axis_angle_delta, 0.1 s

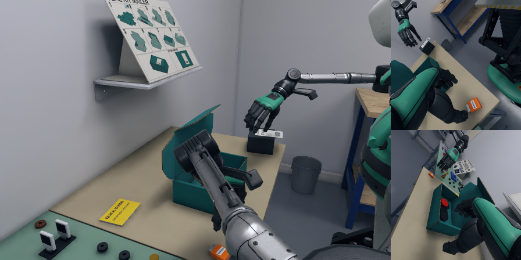R 425 -222 175, 24 24 -94, 14 95 27, 76, tips 15 1 125, 21 92 126, 4 93 126, -13 93 122, -28 94 108. L 340 197 120, 2 0 -100, 7 100 0, 68, tips 15 -5 124, 21 -88 125, 4 -88 126, -13 -89 122, -27 -91 109. Base. Camera 130 656 521, 51 -78 -37, -84 -55 1

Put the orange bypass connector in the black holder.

right position: 0.9 0.1 -0.4; rotation: 0.01 1.00 0.04 0.6; thumb: 0.0 -0.1 0.0; index: 0.0 0.0 0.0; middle: 0.0 0.1 0.0; ring: 0.0 0.0 0.0; little: 0.0 0.0 0.0
left position: 0.8 0.1 -0.4; rotation: -0.02 1.00 -0.03 0.6; gripper: 6.8; thumb: 0.0 0.0 0.0; index: 0.0 0.0 0.0; middle: 0.0 0.0 0.0; ring: 0.0 0.1 0.0; little: 0.0 0.0 0.0
base: 0.0 0.0 0.1
